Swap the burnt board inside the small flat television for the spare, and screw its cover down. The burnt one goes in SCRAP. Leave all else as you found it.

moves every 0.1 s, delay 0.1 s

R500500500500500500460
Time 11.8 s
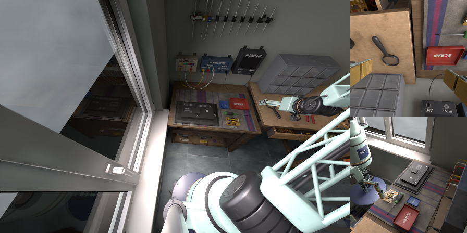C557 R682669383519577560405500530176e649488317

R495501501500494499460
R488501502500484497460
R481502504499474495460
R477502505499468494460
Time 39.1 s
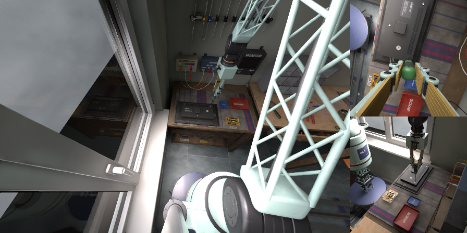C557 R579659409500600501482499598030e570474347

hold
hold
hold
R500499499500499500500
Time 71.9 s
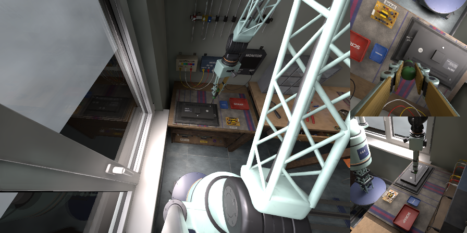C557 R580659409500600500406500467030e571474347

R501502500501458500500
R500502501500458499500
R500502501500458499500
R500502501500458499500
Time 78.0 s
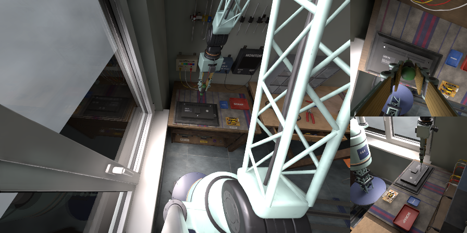C557 R551651412500600500600500498030e551470343

R476500501500536501500
R477499502500536500500
R477500502500537500500
R478500501500537501500
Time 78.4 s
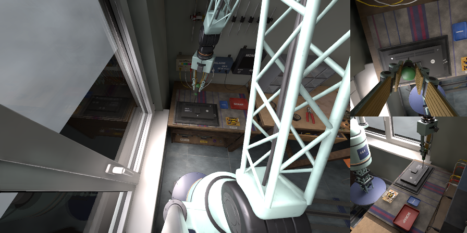C557 R540651412501600500584499446030e545471344

R480500501501537501500
R482499501500537501500
R483499500500537501500
R484500500500537501500
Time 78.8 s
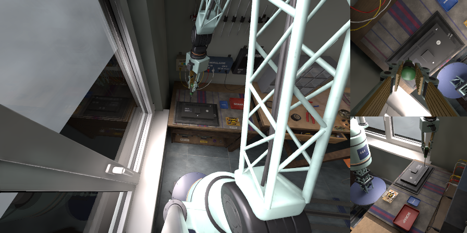C557 R532651413500600500543500410030e540471343

R486501500500538501500
R487501501500538501500
R489502501500538500500
R492503500500539500500
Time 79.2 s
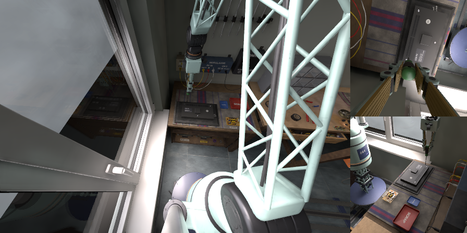C557 R526651413500600500487500401030e537472344

R495506500500540500500
R497507499500539501500
R498507499500538501500
R499506499500537500500
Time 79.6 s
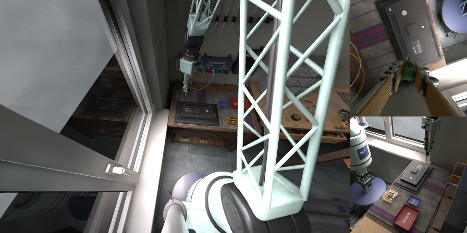C557 R524654413500600500434500425030e536473345

R499505500500529500500
R499504500500520500500
R500502500500511500500
R500500500
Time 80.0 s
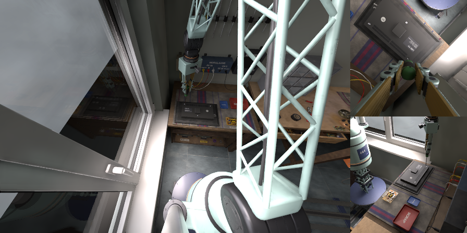C557 R523656412500600500410499456030e536475347

hold
hold
R498503504
R496506507
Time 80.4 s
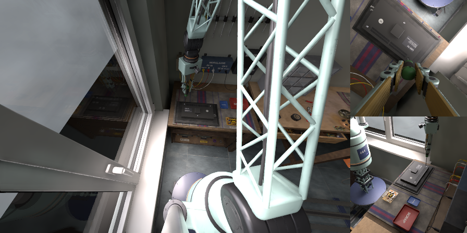C557 R523656413499600500410499456030e535475347

R497507506
R499506501
R500506499501498500500
R500506500501492500500
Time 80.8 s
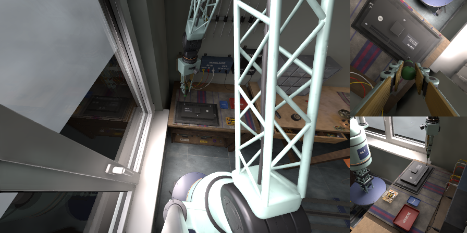C557 R522659414500600500410500455030e535477349

R500504500500479500500
R500504500500466500500
R500504500500460500500
R501504500501458500500
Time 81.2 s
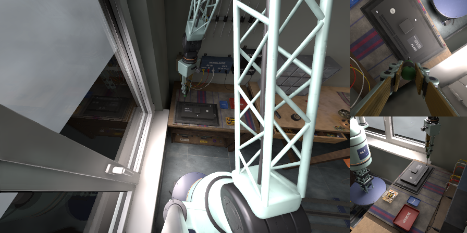C557 R522659415500600500432500427030e535477350

R501504500500458500500
R501504500500459500500
R500504500501459499500
R500504500501458499500
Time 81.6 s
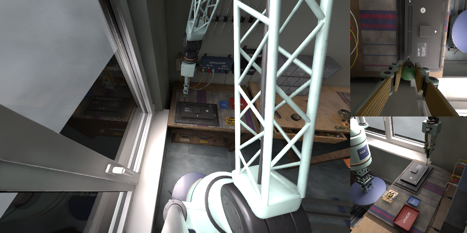C557 R522660415500600500495500400030e535477350

R500503500500458500500
R500503501500459500500
R500503500501459500500
R500503500501458500500
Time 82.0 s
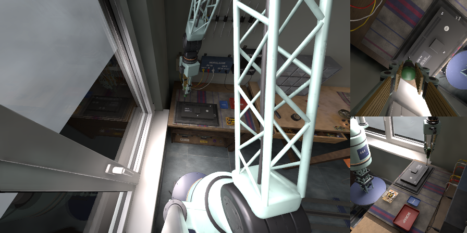C557 R522660415500600500553500415030e535477350

R500503501500458499500
R499503501500459500500
R499503500501459500500
R500503500501458500500
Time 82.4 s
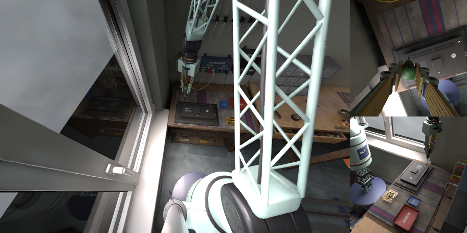C557 R522660415500600500593500462030e534478350

R500503500500458500500
R499503500500459500500
R499503500501459500500
R499503500501459500500
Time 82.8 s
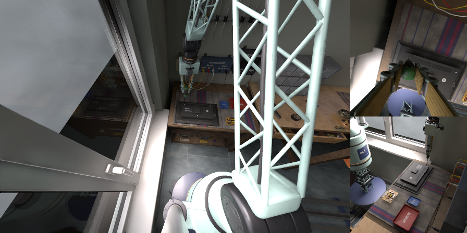C557 R522660415500600500597500523030e534478350

R499503500500458500500
R499503500500458500500
R500503499501458500500
R500503500501459500500
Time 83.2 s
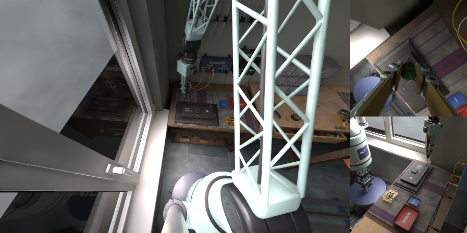C557 R522659415500600500566500575030e534478350

R499503500500459500500
R499504500500459500500
R500504499501458500500
R500504499501458500500
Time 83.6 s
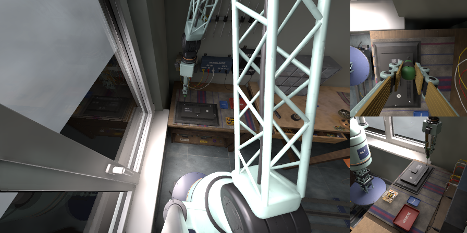C557 R522659415500600500510500599030e534478350

R500504499500459500500
R500504500500459500500
R500504499500458500500
R500504499501468500500
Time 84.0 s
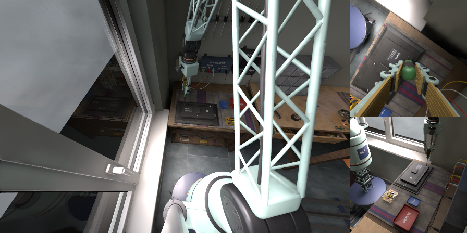C557 R522659415500600500450500587030e534477350

R500504500500484500500
R500504500
hold
hold
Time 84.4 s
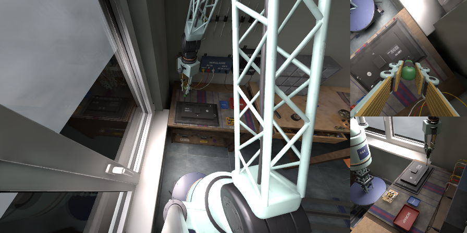C557 R522659415500600500439500579030e534477350

R500500499
R500496500500503500500
R500495500500518500500
R499496501500533501500
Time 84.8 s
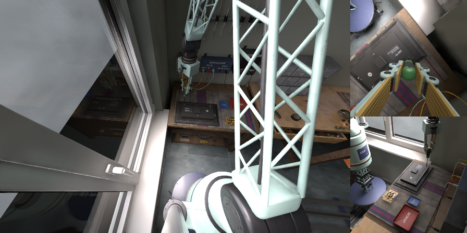C557 R522658415500600500448500585030e534477349

R500500500500540501500
R500500500500541500500
R500500501500541500500
R500499501500541500500
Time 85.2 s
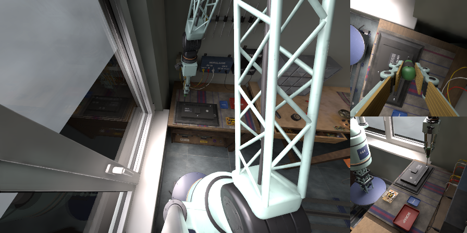C557 R522658415500600500506500600030e534477349

R500500501500541500500
R500500500500541500500
R500500500500542500500
R500500500500542500500
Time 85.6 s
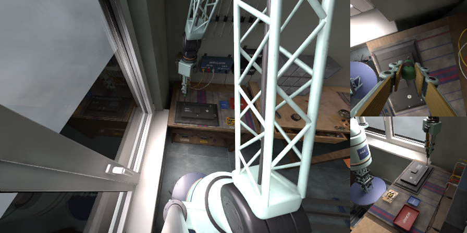C557 R522658415500600500563500578030e534477349

R500500501500541500500
R501500501499541500500
R501499500499542500500
R501500500500542500500
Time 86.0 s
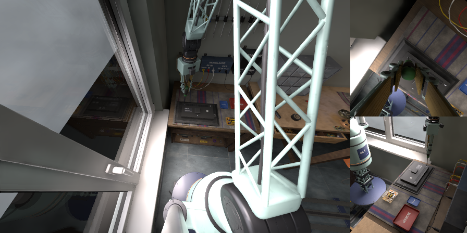C557 R522658415500600499597500526030e534477349

R500500500501541500500
R500500500500541500500
R501499500500541500500
R501500500500542500500
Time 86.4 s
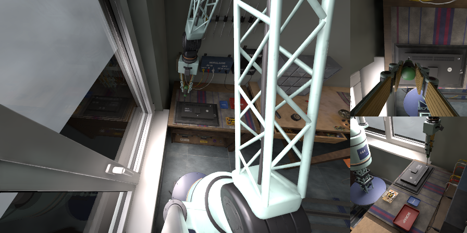C557 R522658415500600500594500465030e535477349

R501500499500542500500
R500500499500541500500
R500500500500541500500
R500499500500541500500
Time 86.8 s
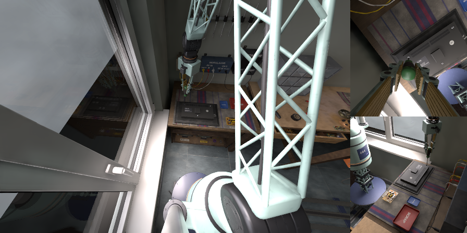C557 R522658415500600500555500417030e535477349

R500500500500541500500
R500500499500542500500
R500500499500542500500
R500500499500542500500
